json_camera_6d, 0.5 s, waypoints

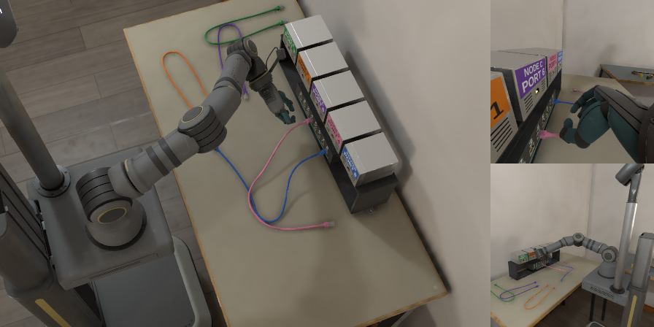R 129 -129 1674, 64 37 67, 7 85 -53, 6, tips 14 26 91, 15 53 92, 6 36 62. Base. Camera 2351, 2 -45 -89
{"arm": {"position": [0.129, -0.129, 1.674], "rotation": [0.764, -0.385, -0.518, 0.066, 0.845, -0.531], "gripper": 0.006, "thumb": [0.014, 0.026, 0.091], "index": [0.015, 0.053, 0.092], "middle": [0.006, 0.036, 0.062]}, "base": [0.000, 0.000, 0.000]}

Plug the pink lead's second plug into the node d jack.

{"arm": {"position": [0.142, -0.084, 1.649], "rotation": [0.718, -0.442, -0.538, 0.125, 0.842, -0.525], "gripper": 0.011, "thumb": [0.014, 0.022, 0.091], "index": [0.015, 0.056, 0.092], "middle": [0.005, 0.037, 0.062]}, "base": [0.000, 0.000, 0.000]}
